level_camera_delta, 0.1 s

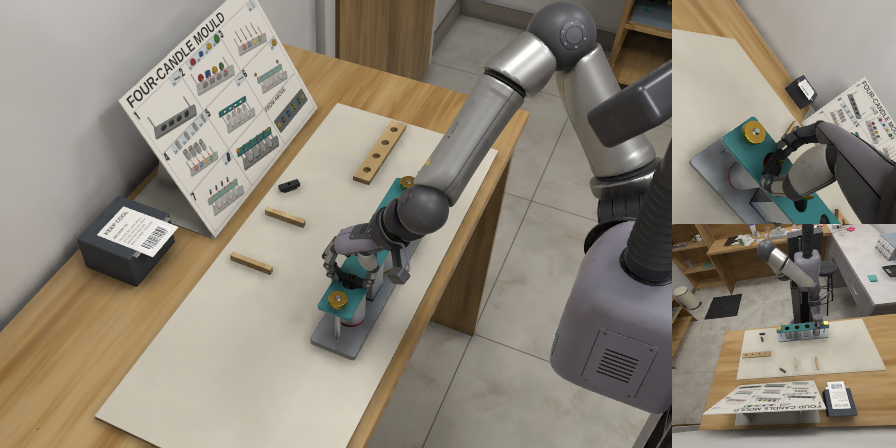R 25 944 790, 0 100 0, -92 0 39, 36, tips 13 16 104, 20 64 105, 5 64 105, -8 37 47. Base. Camera 1063, 0 72 69, 100 0 0

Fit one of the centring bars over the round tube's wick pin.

R501500500500500500485t500506499i499498499m500497499r500500500 B500500500
